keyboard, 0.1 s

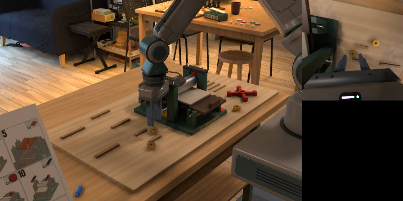R 1 552 1047, -1 100 0, -46 0 -89, 36. Base. Camera 615, -1 42 91, 100 2 0

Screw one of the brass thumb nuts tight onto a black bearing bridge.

> f7 w1
